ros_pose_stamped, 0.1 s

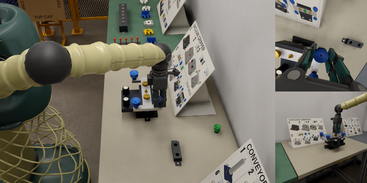R 723 -129 145, 0 0 -100, 11 -99 0, 38. Camera 728 -1095 1017, -7 76 -65, 100 7 -3
pose: {position: {x: 0.7230, y: -0.1287, z: 0.1453}, orientation: {x: -0.998, y: -0.057, z: -0.002, w: 0.001}}
gripper: {position: 0.0377}

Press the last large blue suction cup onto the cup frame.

pose: {position: {x: 0.7230, y: -0.1290, z: 0.1452}, orientation: {x: -0.998, y: -0.057, z: -0.002, w: 0.001}}
gripper: {position: 0.0539}
